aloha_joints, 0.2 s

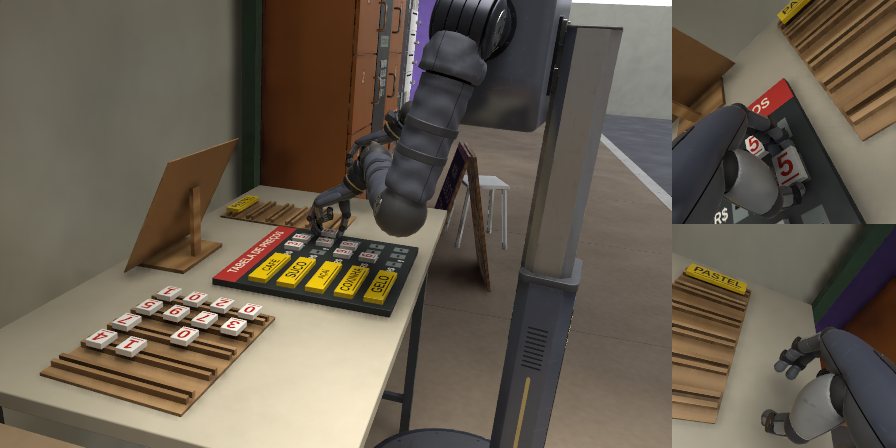R joints 26 74 -63 118 15 -38 84, 460 -298 979, 11 21 -97, 99 -9 10, 43, tips 15 18 125, 24 75 126, 6 76 125, -10 40 66, -22 39 59. L joints 10 10 -59 101 -21 -85 69, 404 0 888, 0 0 -100, -99 -16 0, 34, tips 15 -22 124, 23 -71 126, 6 -71 125, -10 -43 56, -22 -42 51. Torso joints 879. Base. Camera -164 1169 1344, 40 -86 -32, -89 -44 6
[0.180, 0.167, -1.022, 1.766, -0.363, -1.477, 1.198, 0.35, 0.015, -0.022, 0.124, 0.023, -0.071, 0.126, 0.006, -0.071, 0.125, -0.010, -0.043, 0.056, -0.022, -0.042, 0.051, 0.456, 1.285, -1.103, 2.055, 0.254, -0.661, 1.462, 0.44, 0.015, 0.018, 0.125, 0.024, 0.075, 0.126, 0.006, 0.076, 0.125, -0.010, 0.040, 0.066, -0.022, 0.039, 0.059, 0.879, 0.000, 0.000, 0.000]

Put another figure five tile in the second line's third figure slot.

[0.177, 0.166, -1.023, 1.751, -0.366, -1.461, 1.204, 0.20, 0.016, -0.034, 0.122, 0.023, -0.065, 0.124, 0.006, -0.065, 0.123, -0.010, -0.043, 0.056, -0.022, -0.042, 0.051, 0.456, 1.285, -1.103, 2.054, 0.254, -0.661, 1.462, 0.44, 0.015, 0.018, 0.125, 0.024, 0.075, 0.126, 0.006, 0.076, 0.125, -0.010, 0.040, 0.066, -0.021, 0.039, 0.060, 0.879, 0.000, 0.000, 0.000]
